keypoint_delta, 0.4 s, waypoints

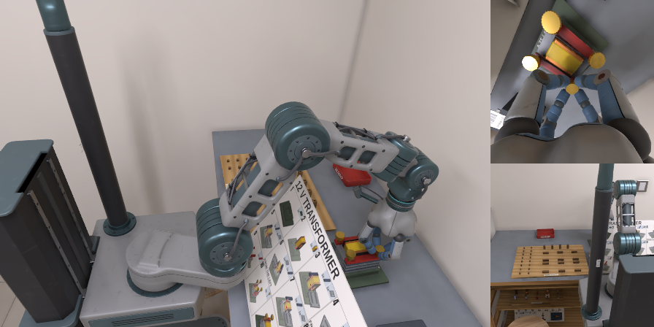R 361 663 531, 0 100 0, 100 0 4, 19, tips 0 -19 156, 19 0 156, 0 19 156, -19 0 156. Base. Camera 764, 1 60 80, 100 -2 0

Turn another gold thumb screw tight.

R500499500525500521476500479t500510495i485500493m500485492r516500492 B500500500
